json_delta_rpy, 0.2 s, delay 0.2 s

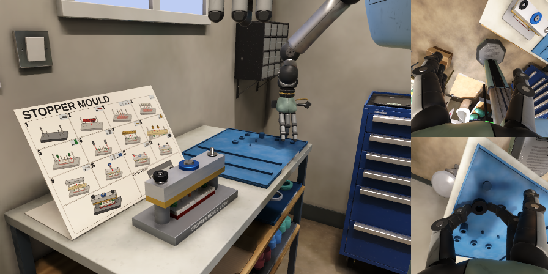R 227 -599 46, -1 4 -100, -16 99 4, 26, tips 0 -23 144, 23 84 143, 0 20 146, -23 84 142. L 373 239 446, 0 0 -100, 0 -100 0, 126, tips 0 76 145, 23 -74 147, 0 -74 147, -23 -74 147. Base. Camera 355 640 418, 15 -94 -31, -99 -15 1

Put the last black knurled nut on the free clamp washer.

{"right": {"position": {"x": 7.9, "y": 16.0, "z": 7.9}, "rotation": {"roll": -0.2, "pitch": -0.2, "yaw": 7.5}, "grip": 0.08, "index": {"index_x": 0.0, "index_y": -1.2, "index_z": 0.5}, "ring": {"ring_x": 0.0, "ring_y": -1.2, "ring_z": 0.4}}, "left": {"position": {"x": -0.6, "y": 0.1, "z": 0.1}}}
